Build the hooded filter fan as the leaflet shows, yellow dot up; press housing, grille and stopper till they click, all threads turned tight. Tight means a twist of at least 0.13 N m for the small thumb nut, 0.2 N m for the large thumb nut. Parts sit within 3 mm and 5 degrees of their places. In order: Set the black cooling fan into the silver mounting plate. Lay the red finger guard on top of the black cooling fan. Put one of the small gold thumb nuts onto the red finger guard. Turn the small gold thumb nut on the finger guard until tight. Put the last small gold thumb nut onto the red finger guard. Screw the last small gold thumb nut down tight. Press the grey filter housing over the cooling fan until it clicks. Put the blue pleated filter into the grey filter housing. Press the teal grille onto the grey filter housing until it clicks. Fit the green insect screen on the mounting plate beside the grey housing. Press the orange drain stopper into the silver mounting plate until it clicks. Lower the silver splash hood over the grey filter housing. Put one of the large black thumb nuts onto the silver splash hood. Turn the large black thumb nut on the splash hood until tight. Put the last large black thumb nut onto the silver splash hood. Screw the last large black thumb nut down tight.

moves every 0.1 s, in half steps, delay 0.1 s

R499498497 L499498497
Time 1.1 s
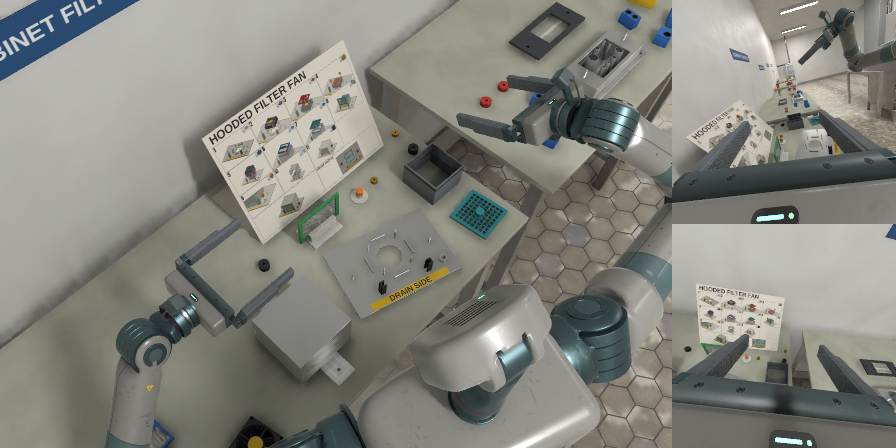C558 R568721457446550567576495565128e668743413 L465746391569507572572509431128e406797280

R501494498 L499494497
R501486498e499490502 L499486497e501488503
R501474498e500476500 L501474498e501476503
R500458496e500462500 L502460497e502462501
R500444496e496450502 L502446497e498450503
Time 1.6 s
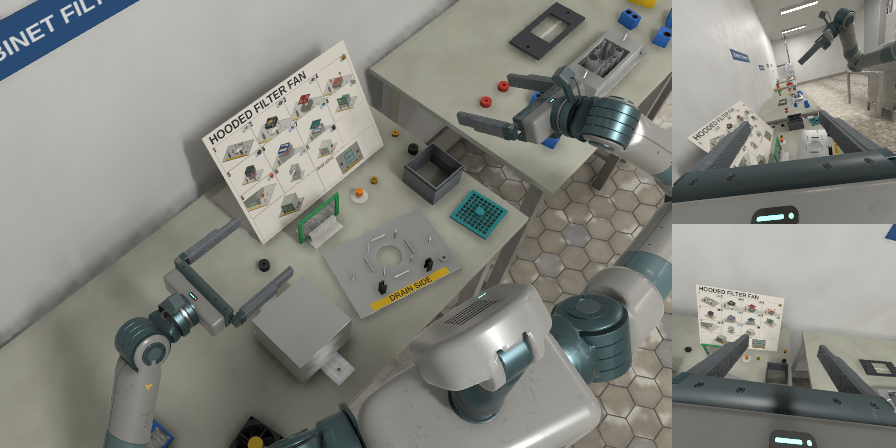C558 R568720457446550567576495565128e668742413 L465744391569507572572509431128e405795280

R500432496e492442509 L502432497e493440508
R499434497e493442508 L499432497e496438507
R499434497e494440506 L499434497e497438505
R501438498e496442502 L499438497e501442503
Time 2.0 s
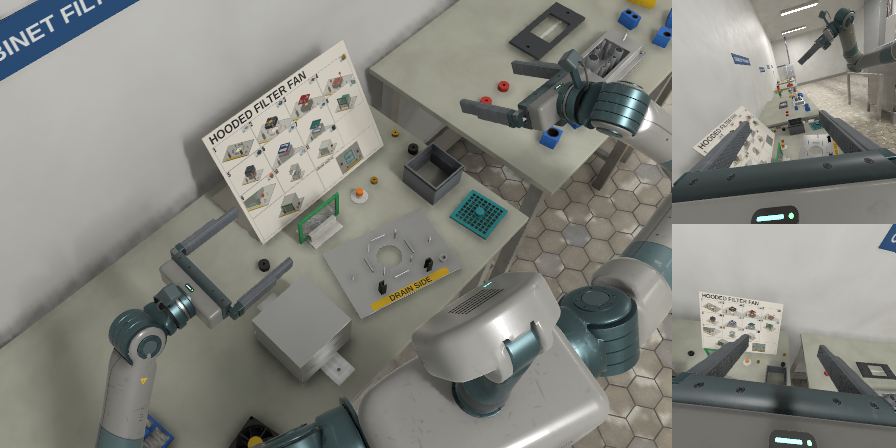C558 R568711457446550568576495565128e668734414 L465735391569507572572509431128e405787281

R502438497e499442502 L501438498e501442503
R502438497e499442502 L501438498e501442503
R499440497e499442502 L501440498e499440502
R499442497e499444502 L499442497e500444500
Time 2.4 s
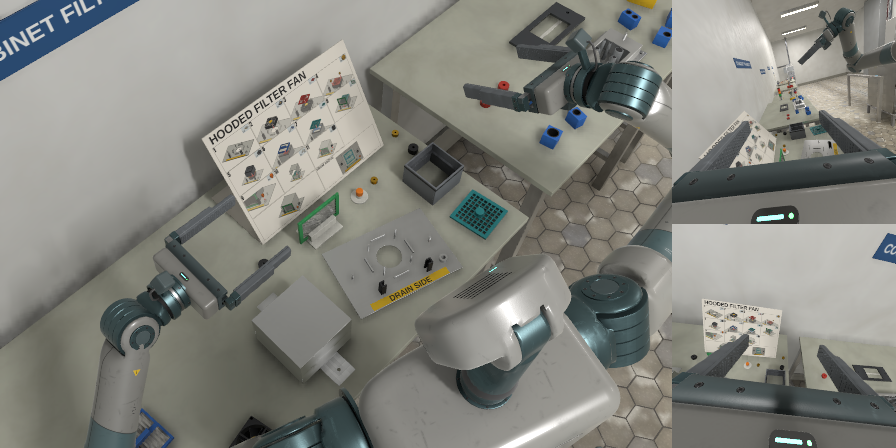C558 R568701457446550567576495565128e668724414 L465726391569507572572509431128e405777281

R499442497e499446502 L499442497e500444500
R501442498e499446502 L499442497e502444501
R502442497e500444500 L500442496e502444501
R502442497e500446500 L502444497e502444501
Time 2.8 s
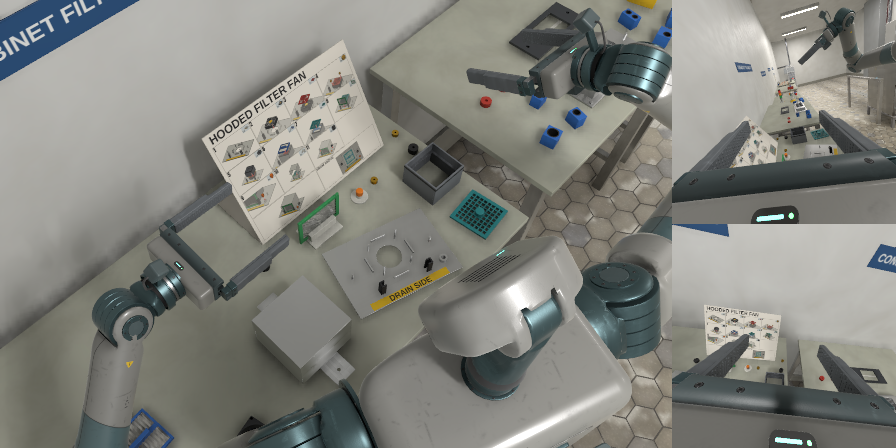C558 R568692457446550567576495565128e668715414 L465717391569507572572509431128e404768281

R500442496e499446502 L502444497e502444501
R499440497e496444502 L501442498e501444503
R499440497e496444502 L499440497e501442503
R499442497e500444500 L499442497e502444501
